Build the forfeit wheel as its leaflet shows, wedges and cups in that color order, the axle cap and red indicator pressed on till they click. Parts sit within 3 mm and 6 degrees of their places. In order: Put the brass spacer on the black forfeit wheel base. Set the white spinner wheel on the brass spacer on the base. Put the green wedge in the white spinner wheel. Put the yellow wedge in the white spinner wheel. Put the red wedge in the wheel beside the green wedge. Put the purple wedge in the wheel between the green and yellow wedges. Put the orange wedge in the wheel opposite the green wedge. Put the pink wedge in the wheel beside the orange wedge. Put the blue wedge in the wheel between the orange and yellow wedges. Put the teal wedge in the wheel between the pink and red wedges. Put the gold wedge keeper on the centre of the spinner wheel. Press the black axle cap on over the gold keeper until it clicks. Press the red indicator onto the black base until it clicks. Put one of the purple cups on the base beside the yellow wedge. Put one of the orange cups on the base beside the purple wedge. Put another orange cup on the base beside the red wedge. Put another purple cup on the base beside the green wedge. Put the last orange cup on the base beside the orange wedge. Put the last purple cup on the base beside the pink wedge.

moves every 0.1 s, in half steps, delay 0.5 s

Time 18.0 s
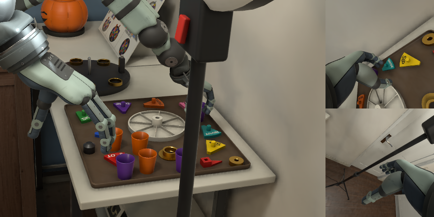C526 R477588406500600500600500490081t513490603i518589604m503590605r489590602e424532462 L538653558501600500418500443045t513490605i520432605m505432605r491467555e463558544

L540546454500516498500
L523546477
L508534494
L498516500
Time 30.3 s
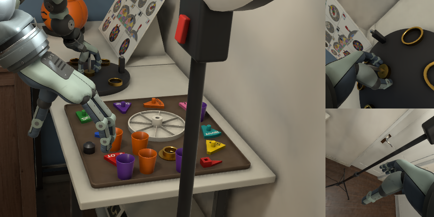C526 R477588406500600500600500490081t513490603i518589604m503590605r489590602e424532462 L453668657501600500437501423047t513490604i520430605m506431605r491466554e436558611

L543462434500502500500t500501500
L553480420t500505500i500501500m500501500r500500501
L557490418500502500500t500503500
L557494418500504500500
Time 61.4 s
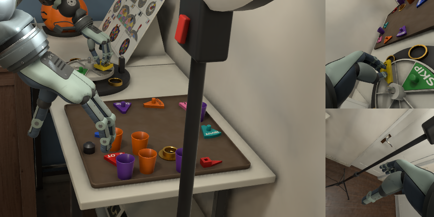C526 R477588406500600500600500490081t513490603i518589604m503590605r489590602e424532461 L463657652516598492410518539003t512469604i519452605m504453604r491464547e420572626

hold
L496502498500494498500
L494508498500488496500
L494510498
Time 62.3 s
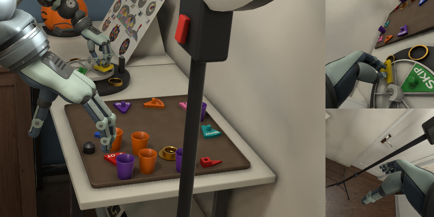C526 R477588406500600500600500490081t513490603i518589604m503590605r489590602e424532461 L463658652518598493408520534003t512469604i519452605m504453604r491464547e421572626

L502504496509500516500
L504504494509500516500
L502500496506500510500
hold
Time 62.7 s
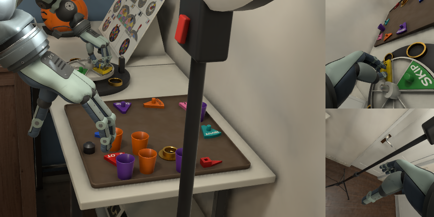C526 R477588406500600500600500490081t513490603i518589604m503590605r489590602e424532461 L462660652516598494408517534003t512469604i519452605m504453604r491464547e421572625

hold
L496498498t500488496m501505498
hold
Lt500494498i499504498m500503499
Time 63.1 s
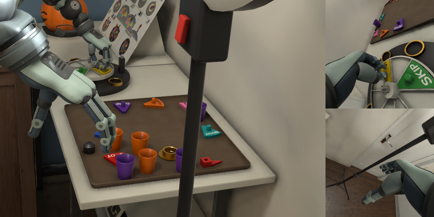C526 R477588406500600500600500490081t513490603i518589604m503590605r489590602e424532461 L463661652506600500406505535003t512468604i519452605m504453604r491464547e427568622

Lt500499500i500501500m499500500
Lt500501500i500499500
Lm500499500
Lt500501500i500499500
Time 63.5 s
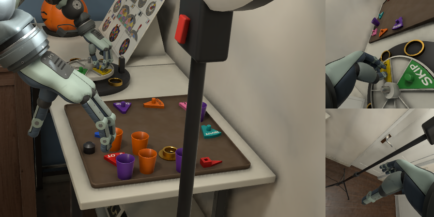C526 R477588407500600500600500490081t513490603i518589604m503590605r489590602e424532461 L462661652505600500406505535004t512469604i519452605m505453605r491464547e427568622

Li500499500m500498500
Lt500503499i499497499m500496499
Lt500504499i499497499m500496499
hold
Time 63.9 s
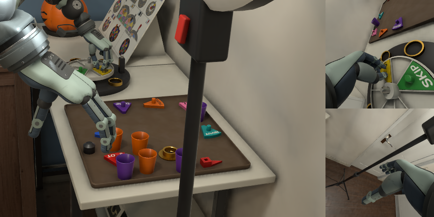C526 R477588406500600500600500490081t513490603i518589604m503590605r489590602e424532461 L462661652505600500406505535006t512470604i520450605m504452605r491464547e427568622

Lt500502501i501498501m500498501r500501503
L498492498t501501501r500502505
L498478498m501499501r500502506
L502460488500502500500r500502505
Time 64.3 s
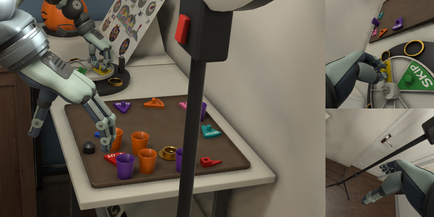C526 R477588406500600500600500490081t513490603i518589604m503590605r489590602e424532461 L462661652505600500406505535010t512472604i519449605m504449604r491464547e427568622

L507442470500506500500r500501504
L514446445502510500500t500502500i500498500m500498500
L519470419502516500500r500500502
L524490401500520500500t500502500m500498500
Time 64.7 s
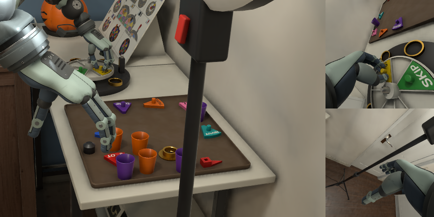C526 R477588406500600500600500490081t513490603i518589604m503590605r489590602e424532461 L462659652505600500406504535016t512475604i520446606m504447605r492465551e427567621

L526498399500522502500
L526500399500522502500
L524500397500520500500
L524500397500520500500
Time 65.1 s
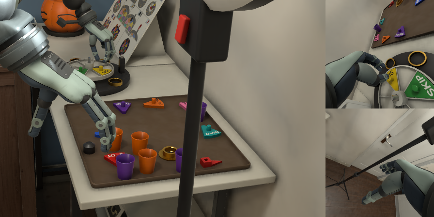C526 R477588406500600500600500490081t513490603i518589604m503590605r489590602e424532461 L465650644505600501408504540017t513475604i520445606m505446605r492467555e432558613

L524500397500522500500
L526500397500522500500
L526500397500520500500
L524500397500520502500
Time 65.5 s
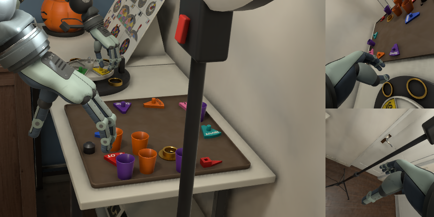C526 R477588406500600500600500490081t513490603i518589604m503590605r489590602e424532462 L470650622504600500416503554020t512477604i520444606m505444605r492466556e442552602

L522500397500520502500
L520500397500522500500
L518500397500522500500
L518500397500520500500
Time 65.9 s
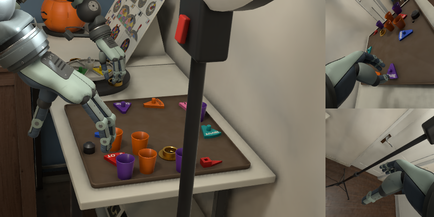C526 R477588406500600500600500490081t513490603i518589604m503590605r489590602e424532462 L476651600504600500425502566020t512477604i520444606m505444605r492466556e449549589

L516502395500520500500
L512502394500522502500
L508502394500522502500
L506502394500520500500e503506420
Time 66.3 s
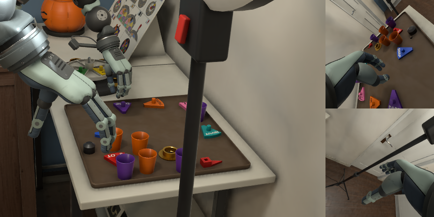C526 R477588406500600500600500490081t513490603i518589604m503590605r489590602e424532462 L481651576502600500438501578020t512477604i520444606m505444605r492466556e454547575

L500504394500520500500e501510420
L500516406500520502500e507518432
L499538424500516502500e520534453
L500548452498510500500e525540473
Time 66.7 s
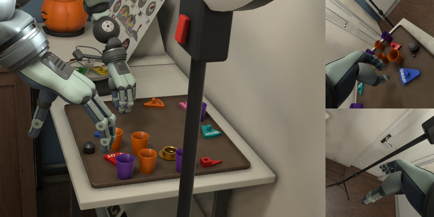C526 R477588406500600500600500490081t513490603i518589604m503590605r489590602e424532462 L484652553501600501450500587020t512477604i520444606m505444605r492466556e456547559

L499542480
L498526496
hold
L498500502
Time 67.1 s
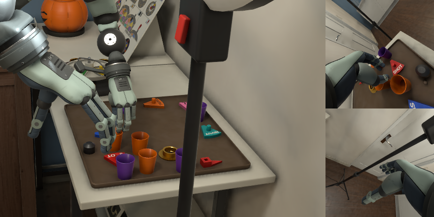C526 R477588406500600501600500490081t513490603i518589604m503590605r489590602e424531462 L485655535500600501462499592020t512477604i520444606m505444605r492466556e457550544

hold
hold
hold
hold
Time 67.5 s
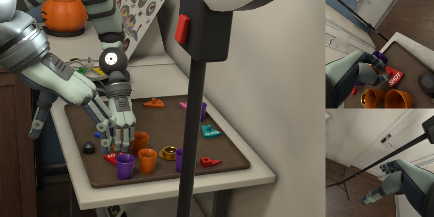C526 R477588406500600500600500490081t513490603i518589604m503590605r489590602e424532462 L485663530500600500465500594020t512477604i520444606m505444605r492466556e460555543

L498500504
hold
hold
hold
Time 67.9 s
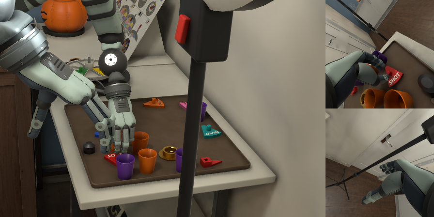C526 R477588406500600501600500490081t513490603i518589604m503590605r489590602e424532462 L485663530500600500465500594020t512477604i520444606m505444605r492466556e460555543

L498506500
L498512500
L498518500502500500500
L498520500t500498500i500503500m500502500
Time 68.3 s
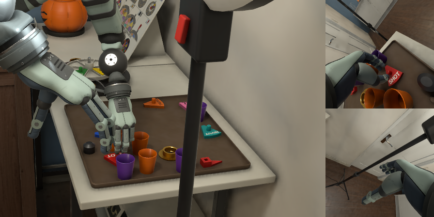C526 R477588406500600501600500490081t513490603i518589604m503590605r489590602e424532462 L485663531500600500465500593020t512477604i520444606m505444605r492466556e461556543

L498518500t500495500i500506500m500505500
L498514502i500506500
L498508502t500496500i500506500m500505500
Lt500496500m500505500
Lt500496500
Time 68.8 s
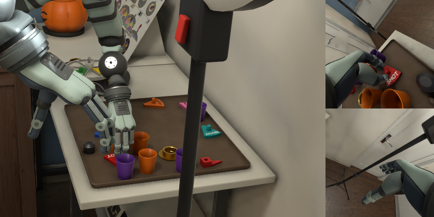C526 R477588406500600500600500490081t513490603i518589604m503590605r489590602e424532462 L485666531500600501465499593020t512477604i520444606m505444605r492466556e462558543

Lt500496499i500503499m500502499
Lt501491497i499506498m500503498r500500498
Lt502487495i498508497m500505497
Lr500500497
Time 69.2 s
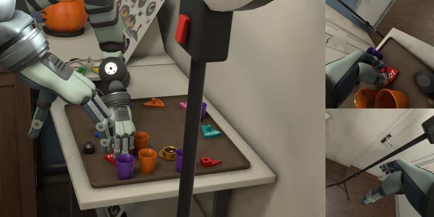C526 R477588406500600500600500490081t513490603i518589604m503590605r489590602e424532462 L485669531500600501465499594009t513472604i520451606m505450605r492466556e464560544

Lt501488495i498508497m499506497
Lt501487495i498509497m499507497r500500498
Lr500500498
L498498500i499509497r500500498
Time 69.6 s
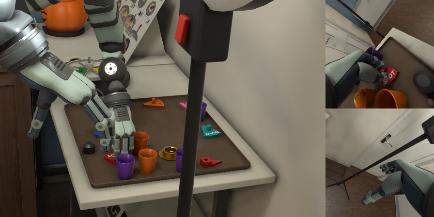C526 R477588406500600501600500490081t513490603i518589604m503590605r489590602e424532462 L485669531500600501465499593005t513470604i520453606m505452605r492466554e464560544

L498486500
L498470502t502486495r500500498
L500444504
L500424512500498500500
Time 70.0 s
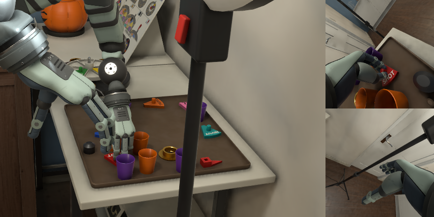C526 R477588406500600501600500490081t513490603i518589604m503590605r489590602e424532462 L485669530500600501465499593004t512469604i519453606m505453605r492466552e464560544

L502422540498488502500t502488495i498506497r500499498
L509436568498480502500
L514462591498472504500
L516484603500470504500e504494560
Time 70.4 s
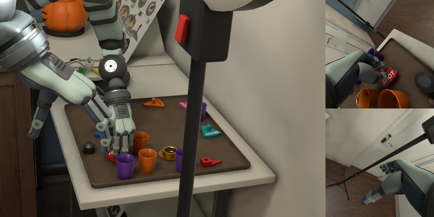C526 R477588406500600500600500490081t513490603i518589604m503590605r489590602e424532462 L485665531500600501464499593003t512469604i521455605m505453605r492466550e460555543

L514494609500468504500t502487496i498507497r500499499e508502560
L510494606500468504500
L500494606500466504500
L490494606502466504500
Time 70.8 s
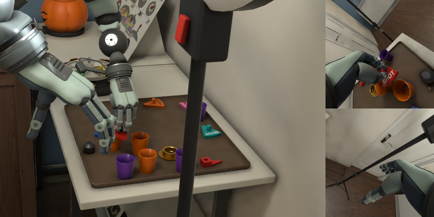C526 R477588406500600501600500490081t513490603i518589604m503590605r489590602e424532462 L486650541499600500455499589003t512469603i520454605m505453605r492466548e453545551

L480494603502466504500
L472494601502466502500
L464496599502466502500
L456496596502466504500
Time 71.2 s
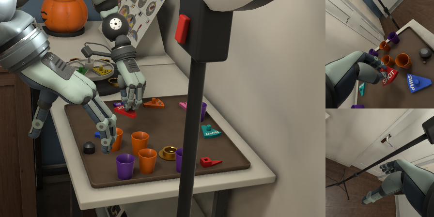C526 R477588406500600501600500490081t513490603i518589604m503590605r489590602e424532462 L489648566496600499433498574003t512469604i520454605m505452605r492465547e454545565

L450496592502468504500t502489496i498507498m500506497r500499500
L446494588502468502500
L443494586502468502500
L441494586502468504500
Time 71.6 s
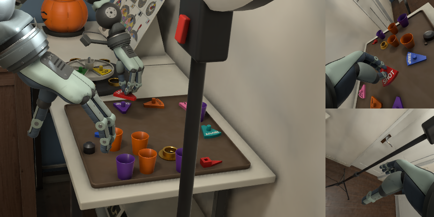C526 R477588406500600500600500490081t513490603i518589604m503590605r489590602e424532462 L485647585494600498418496557003t512469604i520454605m505452605r492464547e450544577

L439496586504468504500t501490496i498507497
L439496584504468504500t501491497m500505498e479506535
L439496584502468502500i498506497
L439496584502468502500t502490497
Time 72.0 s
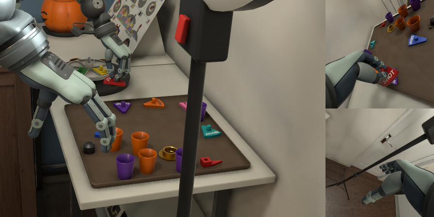C526 R477588406500600500600500490081t513490603i518589604m503590605r489590602e424532462 L475646605493600497407494536003t513469604i520454606m505452605r492464547e443543587

L437496584504470504500t502488496i498507497
L437496584504470504500m500506497
L439498582504468504500t502487495e485520533
L441504578504470504500e495530536
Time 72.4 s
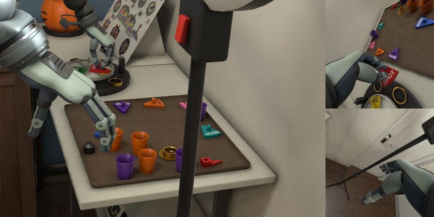C526 R477588406500600500600500490081t513490603i518589604m503590605r489590602e424532462 L461646626491600497401491510003t512469604i520454605m505453605r492464547e437544596

L453530562504476504500e496538540
L468554539502484502500i498508497
L483554519502492500500
L494536506m500507496
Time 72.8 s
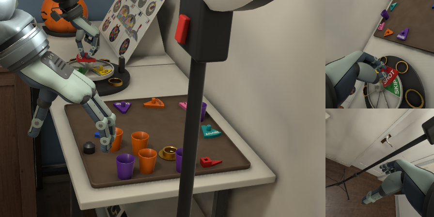C526 R477588406500600500600500490081t513490603i518589604m503590605r489590602e424532462 L449645642490599496401489490003t513469604i520454605m505452605r492464547e432547604

L498516498
L498504496
hold
hold
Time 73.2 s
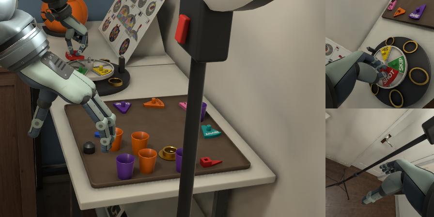C526 R477588406500600500600500490081t513490603i518589604m503590605r489590602e424532461 L441653654488599495404487474003t513469604i520453605m505452605r492464547e430555612

L498498498
hold
L498500498500506498500
L498506498498516498500
